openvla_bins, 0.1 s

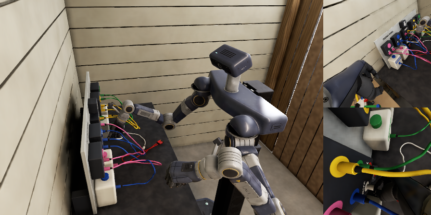R -329 190 1393, -48 81 -35, -16 31 94, 0, tips 11 43 123, 15 60 126, 6 45 63, -11 43 56, -22 42 51. L 48 259 797, -20 72 67, 95 31 -5, 12, tips 15 -28 124, 16 -66 125, 6 -44 75, -10 -40 66, -21 -39 59. Base. Camera 1014, 2 -86 -51

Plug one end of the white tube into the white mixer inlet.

127 128 128 128 128 128 0 128 128 128 128 128 128 128 128 128 128 128 128 128 128 128 128 128 128 128 128 128 33 128 128 128 128 128 128 128 128 128 128 128 128 128 128 128 128 128 128
